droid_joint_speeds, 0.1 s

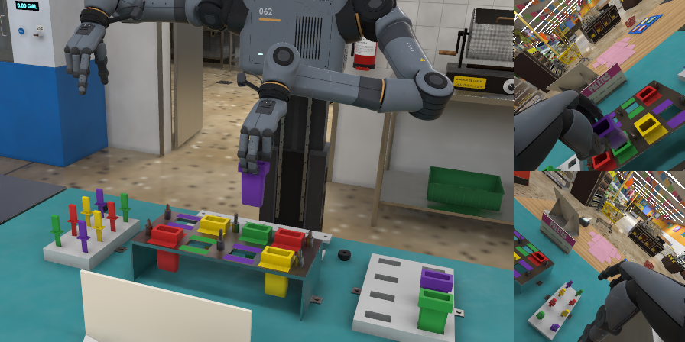R joints -33 83 35 134 70 -64 35, 463 -392 370, 0 0 -100, 100 0 0, 71, tips 17 -13 122, 29 105 124, 6 44 75, -13 40 67. L joints 46 39 -61 118 24 -86 72, 540 17 254, 1 0 -100, -100 9 -1, 27, tips 17 -25 123, 26 -69 124, 6 -69 124, -13 -42 57. Torso joints 840. Base. Camera 1538 260 622, -91 -22 -35, -25 97 4

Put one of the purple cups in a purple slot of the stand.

[0.00, 0.00, 0.00, 0.00, 0.00, 0.00, 0.00, 0.26, 0.000, 0.000, 0.000, 0.000, 0.000, 0.000, 0.000, 0.000, 0.000, 0.000, 0.000, 0.000, 0.35, -0.67, -0.16, -0.48, -0.04, -0.23, 0.17, 0.87, 0.000, 0.000, 0.000, 0.000, 0.000, 0.000, 0.000, 0.000, 0.000, 0.000, 0.000, 0.000, 0.001, 0.000, 0.000, 0.00]
